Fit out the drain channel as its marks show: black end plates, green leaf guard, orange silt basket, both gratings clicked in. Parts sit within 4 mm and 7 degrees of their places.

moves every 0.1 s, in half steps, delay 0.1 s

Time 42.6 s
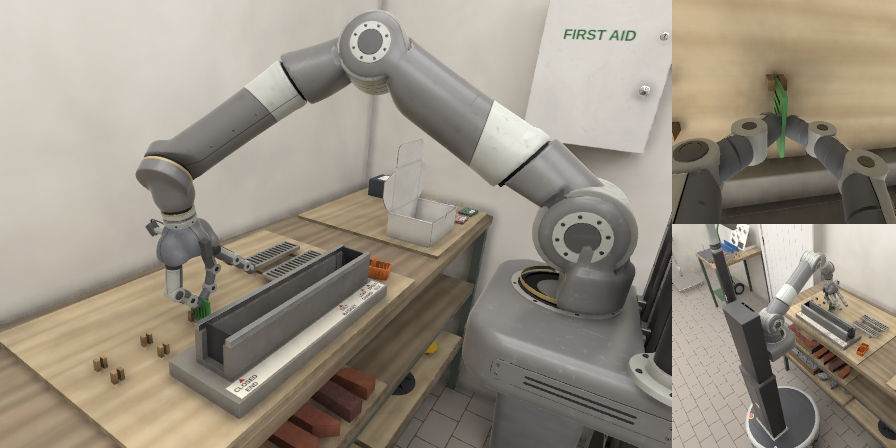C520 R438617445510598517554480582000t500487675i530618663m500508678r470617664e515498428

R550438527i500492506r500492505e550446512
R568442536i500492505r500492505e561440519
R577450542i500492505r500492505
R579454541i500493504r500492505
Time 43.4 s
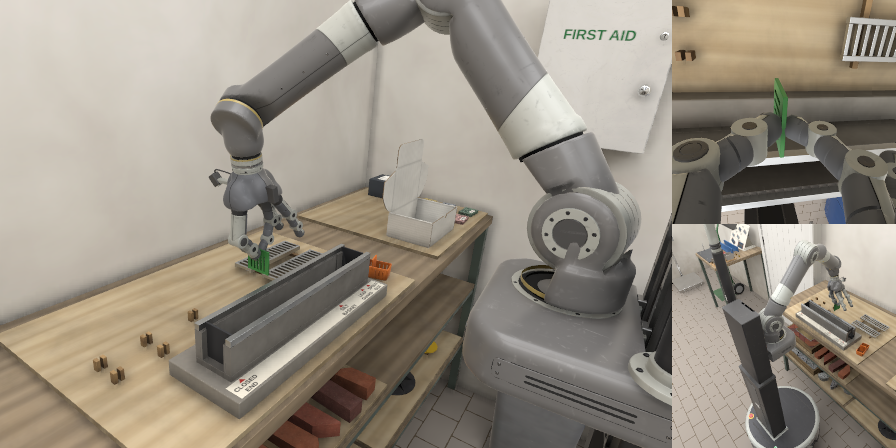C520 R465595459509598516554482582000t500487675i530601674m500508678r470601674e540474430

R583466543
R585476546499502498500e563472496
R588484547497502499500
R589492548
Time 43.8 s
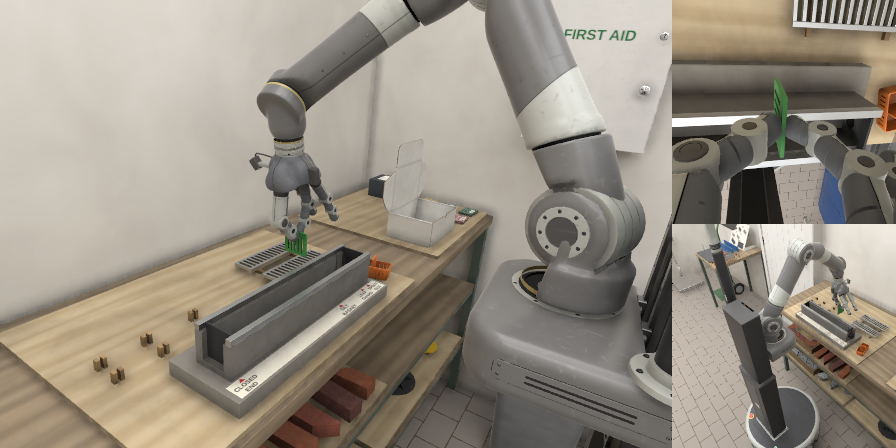C520 R484588469509598515554482582000t500487675i530598675m500508678r470600675e555466428

R589496545
R587500545
R581502544
R559512530
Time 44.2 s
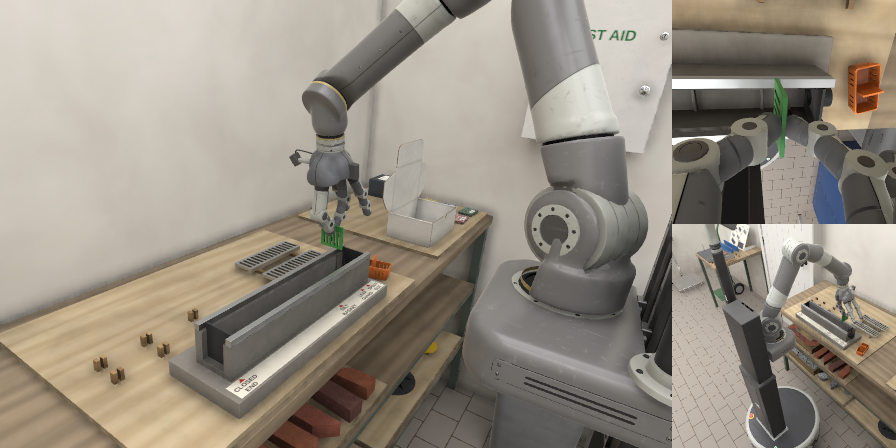C520 R506587480509599514554483582000t500487675i530598675m500508678r470600675e566461426

R533520516
R512516507
hold
R500498500500500500500
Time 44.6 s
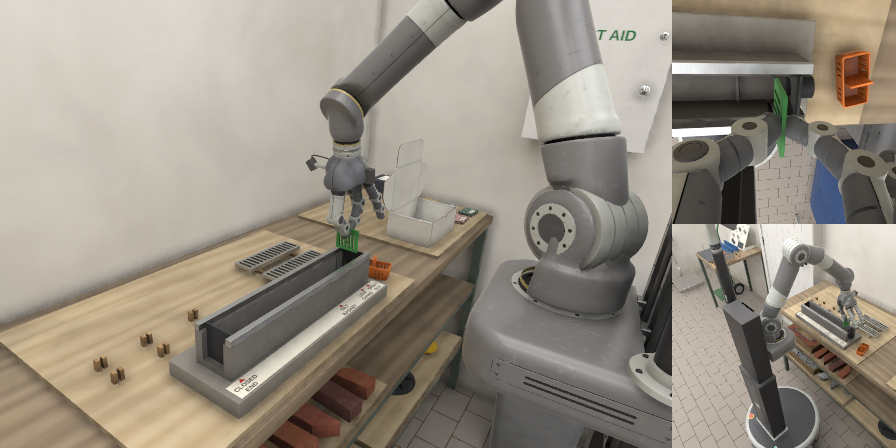C520 R513590484509599514554483582000t500487675i530598675m500508678r470600675e568461427

R499498498
R497502499
R500512500501498497500
R500520500
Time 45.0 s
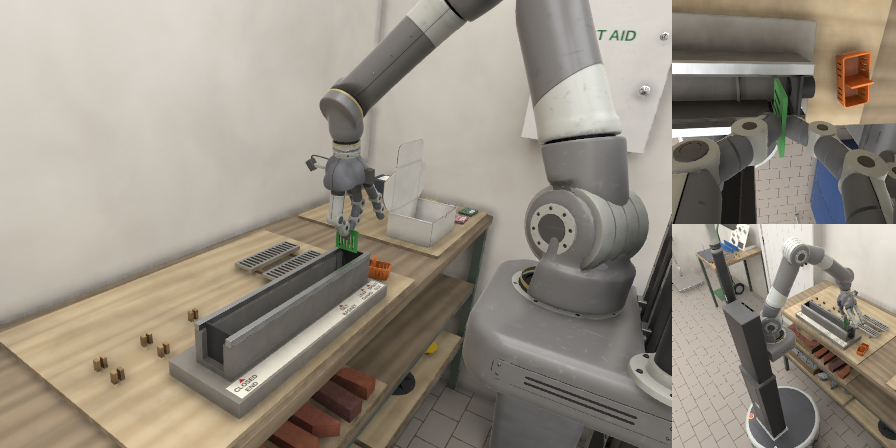C520 R512590484510599514554483582000t500487675i530598675m500508678r470600675e568461427

R500524500502498499500
R500528500
R502534499
R500538500
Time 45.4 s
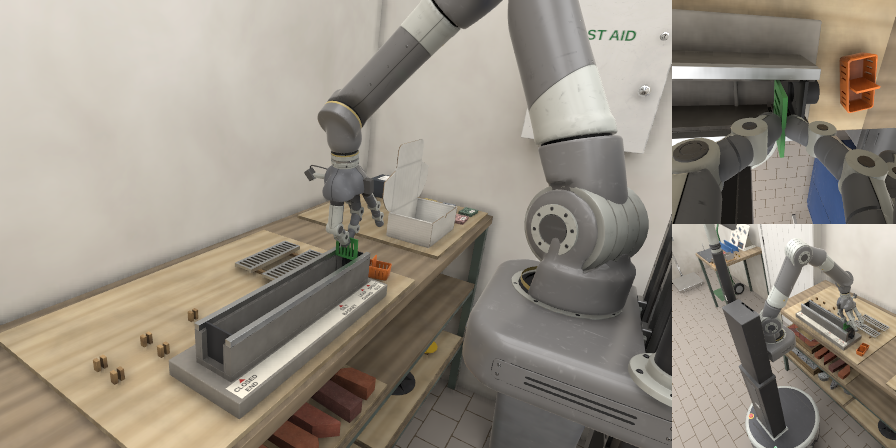C520 R512596484511598515553482583000t500487675i530598675m500508678r470600675e566463429

R500536500e491514526
R500532500
R500518500
hold
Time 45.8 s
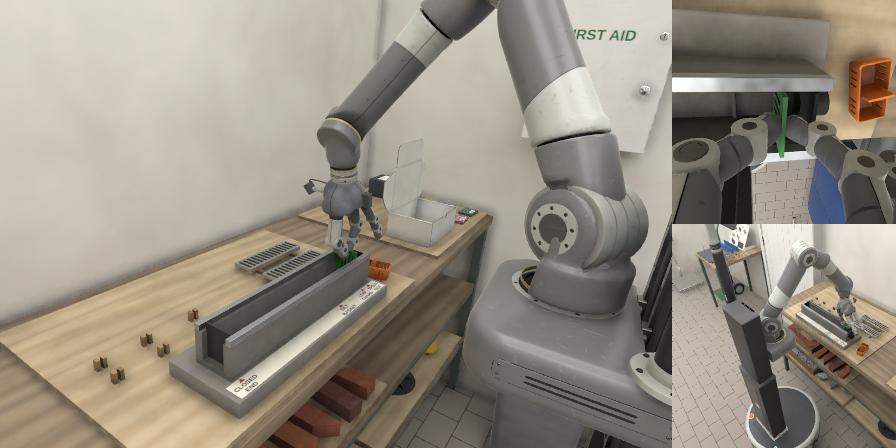C520 R513604484511598515553482583000t500487675i530598675m500508678r470600675e564466434

hold
R500500500
Rt500510496m500484493
R500502500t500503499m500494498
R500504500t500499500m500501500
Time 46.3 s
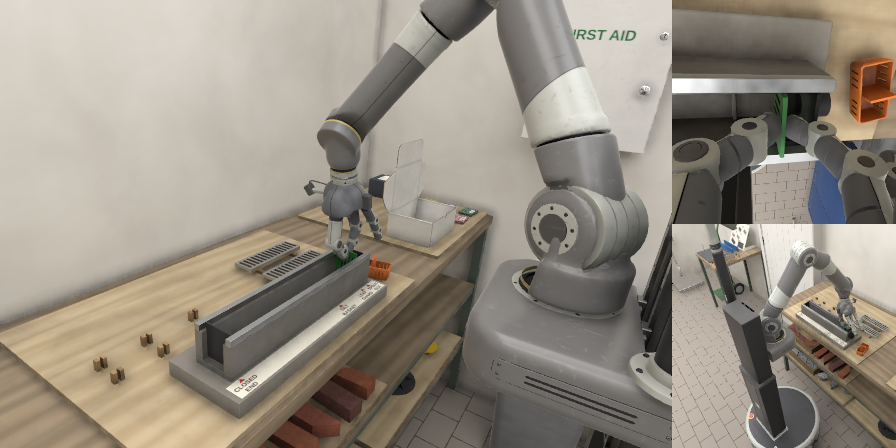C520 R512604484510598515553482583000t500487675i530598675m500508678r470600675e563466434

R500500500t500498500m500502500
R499492498t500497499m500503499
R500474500t500496499m500504499
R503460505500504500500t500488500i500513492m500513500r500512493
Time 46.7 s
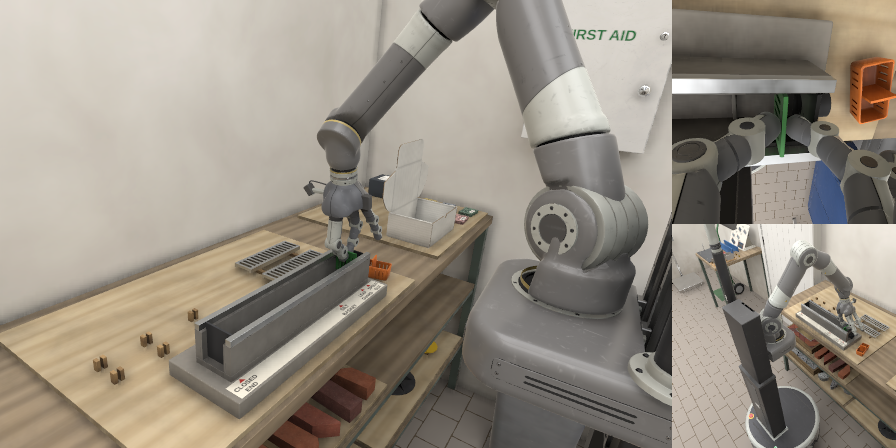C520 R512603484510598515553482583003t500485676i530598675m500511678r470600675e563466434

R511456516500518500500i500519488m500513500r500518488
R519464528500536500500i500519487r500517488
R524480539499550498500i500513490m500505500r500510492
R528492544499558498500i500509492r500509492
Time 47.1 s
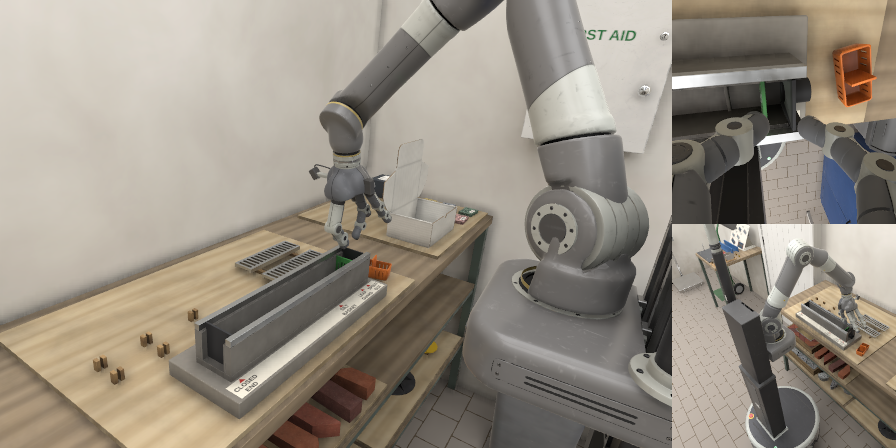C520 R515595487512598514564482574025t500474676i530615665m500523678r470614666e566463431

R527500547500560500500i500506495r500509492
R530500547502558499500i500504497
R533500548501558497500i500502498
R530502547502558499500r500507494e498520533
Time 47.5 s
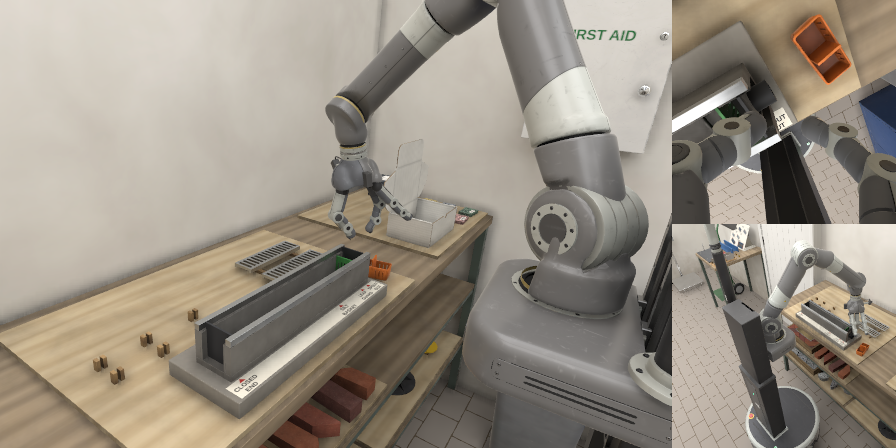C520 R521594497517598507590481539029t500473676i530624658m500525678r470618663e564466436

R528506544502558499500
R527508540502560499500i500505496r500505496
R522514536502560499500i500505496r500502498
R520524532502554499500
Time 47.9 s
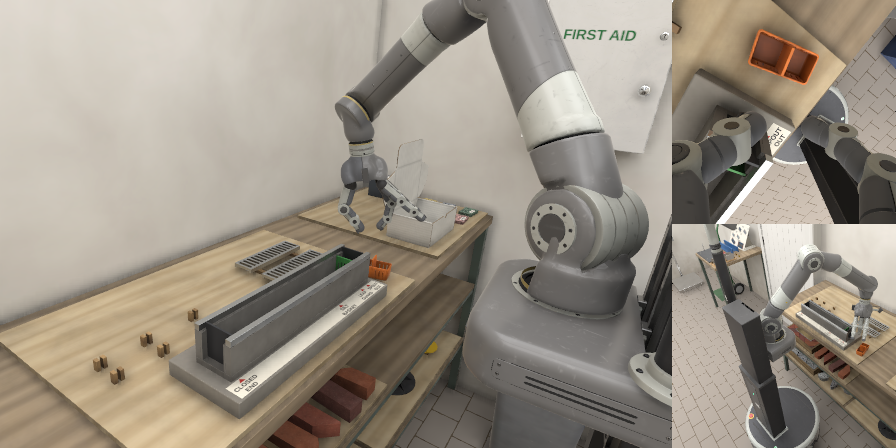C520 R528595507519598498598480494029t500473676i530620661m500525678r470624658e563471443

R520548530500536500500
R519568528500516500500
R512566518e496532537
R505548507
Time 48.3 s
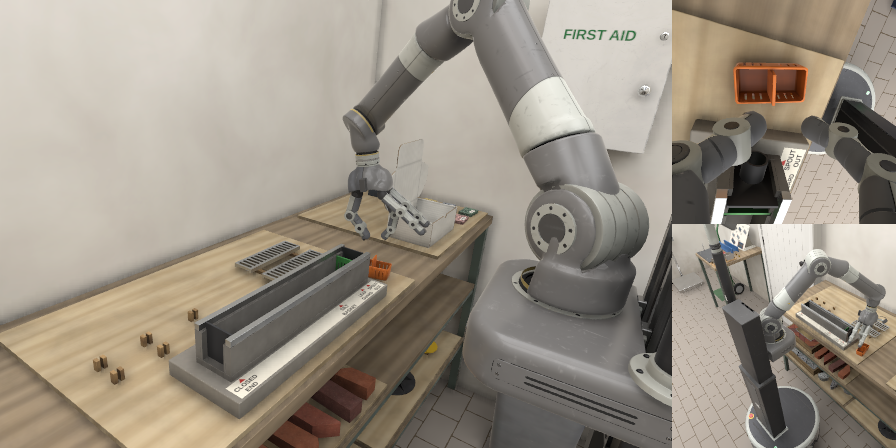C520 R532605513519598493592480466029t500473676i530625657m500525678r470624657e561478451

R502524499
hold
hold
hold
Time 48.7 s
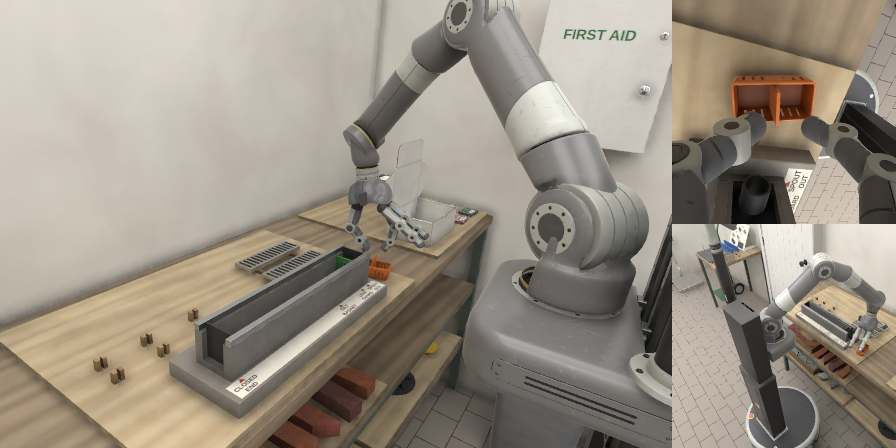C520 R533612514519598493592480466029t500473676i530625657m500525678r470624657e560481454

hold
R501508502t500504500m500497500
R501516502t500505500m500496500
R501524502
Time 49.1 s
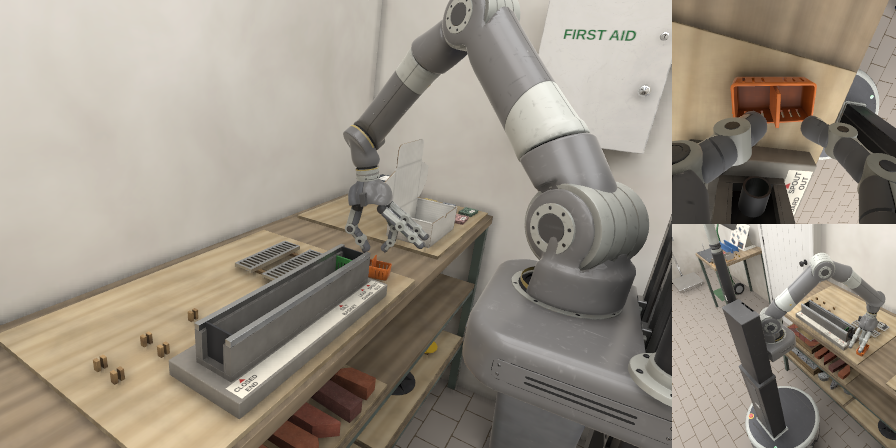C520 R533613514519598493592480466026t500474676i530625657m500524678r470624657e560481455

R500526500t500505500m500496500
R500524500t500505500m500496500
R500520500t500505500m500496500
R500516500t500505500m500496500
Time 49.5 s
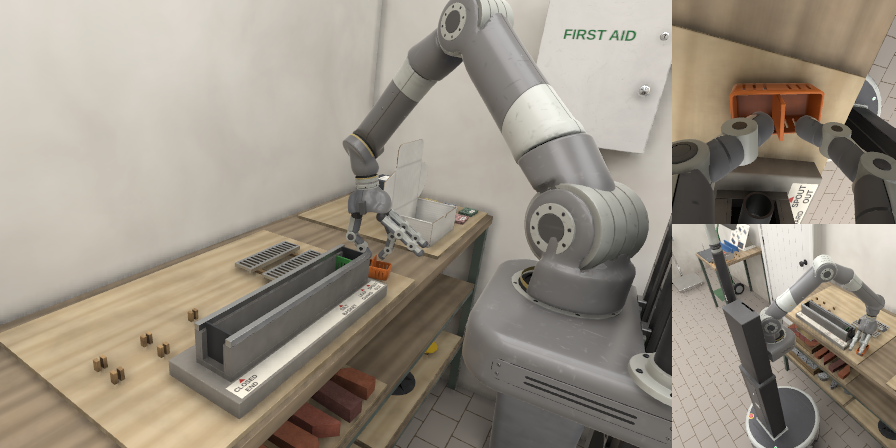C520 R533617514519598493592480466017t500479676i530625657m500520678r470624657e559484457

R500512500t500505500m500496500
Rt500505500m500496500
Rt500505500m500496500
Rt500505500m500496500
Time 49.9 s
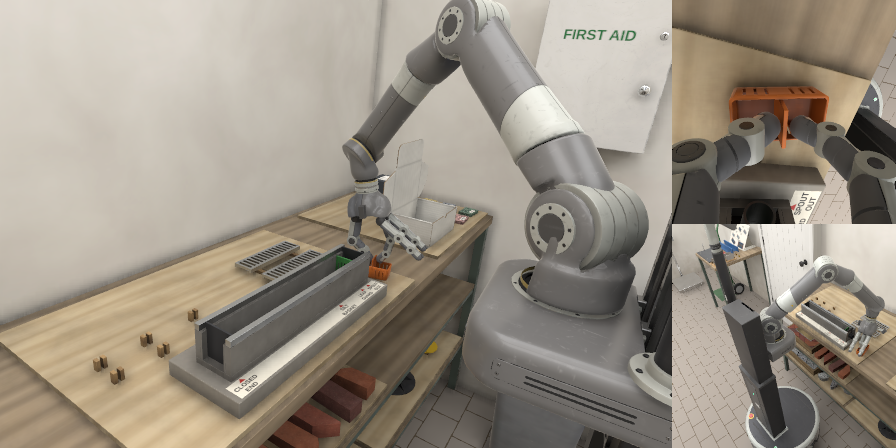C520 R533620514519598493592480466006t500485676i530625657m500515678r470624657e558485458

R500500500t500505500m500496500
Rt500500501m500499500
Rt500504498i500499501m500493497r500498501
R500498500t500509495i500495504m500484493r500493506
R500480500t500513493i500492507m500479490r500493506
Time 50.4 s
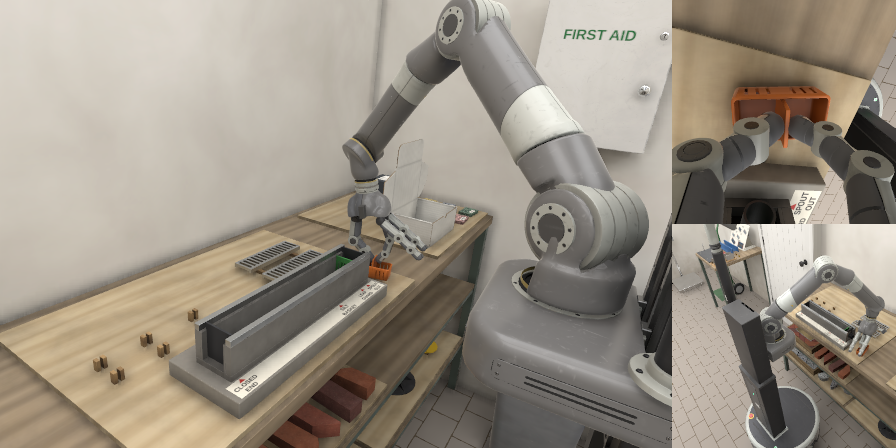C520 R533620514519598493592480466001t500488676i530625657m500513678r470624658e558485458

R499460498500498500500i500493506r500492506
R498442494500486500500t500513494i500492506m500480490r500492506
R497430492500474500500i500492506r500492506e522462468
R494426492500468500500i500492506r500492505
